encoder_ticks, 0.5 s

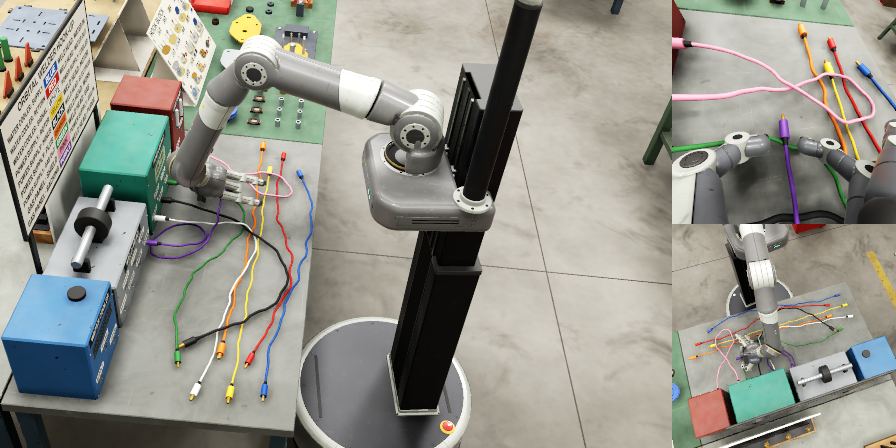R joints 14 72 0 86 140 -59 65, 525 -301 37, -31 -59 -75, -94 32 14, 32, tips 0 -29 158, 30 125 157, 0 26 160, -30 123 158. Torso joints 921. Base. Camera 465 1417 1490, -13 -73 -67, -99 8 9
2205,2862,2045,3025,3639,1371,2790,32,0,-29,158,30,125,157,0,26,160,-30,123,158,921,0,0,2048

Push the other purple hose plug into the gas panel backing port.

2215,2877,2013,3058,3531,1459,2779,32,0,-29,158,30,125,157,0,26,160,-30,125,156,921,0,0,2048
